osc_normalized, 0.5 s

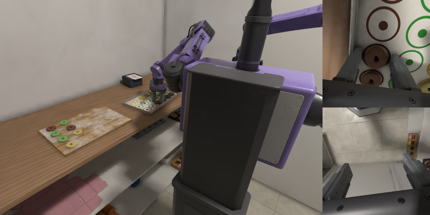R 355 55 267, 0 0 -100, 0 100 0, 94. L 339 525 19, 0 0 -100, -1 100 0, 53. Base. Camera -547 -98 534, 74 50 -46, 57 -82 2

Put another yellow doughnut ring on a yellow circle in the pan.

[0.000, 0.000, 0.000, 0.000, 0.000, 0.000, -1.00, -0.160, 0.033, 0.206, -0.003, 0.002, 0.062, -0.13, 0.000, 0.000, 0.000]
